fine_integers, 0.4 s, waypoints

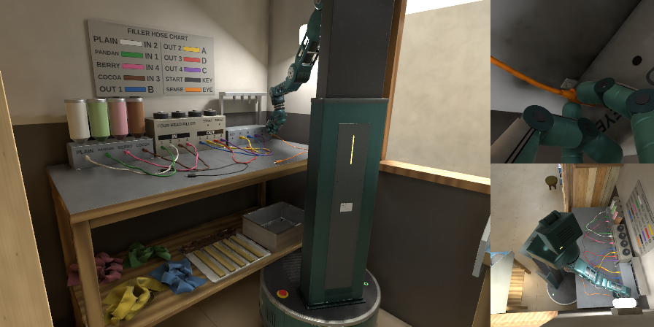R 571 76 51, 39 16 -91, 76 50 41, 19, tips 0 29 106, 11 7 150, -10 6 149. Base. Camera -1034 522 298, 95 -17 -25, -17 -99 1
57112,7581,5093,13695,24812,4883,1916,0,2919,10607,1134,654,15000,-984,568,14912,0,0,0

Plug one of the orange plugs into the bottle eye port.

57865,8005,5242,13152,24389,4187,1974,0,2922,10599,-1058,-641,13332,1088,-637,13314,2,0,3
